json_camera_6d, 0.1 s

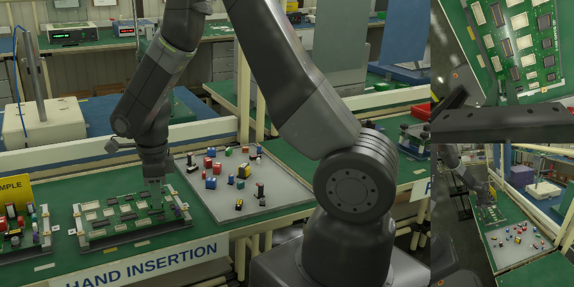R -135 133 943, 1 91 42, -17 -41 90, 13. Camera 588, -1 -91 -42
{"arm": {"position": [-0.135, 0.133, 0.943], "rotation": [-0.986, 0.079, -0.146, -0.165, -0.410, 0.897], "gripper": 0.013}}

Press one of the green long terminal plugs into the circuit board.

{"arm": {"position": [-0.160, 0.147, 0.937], "rotation": [-0.948, 0.144, -0.283, -0.317, -0.393, 0.863], "gripper": 0.000}}
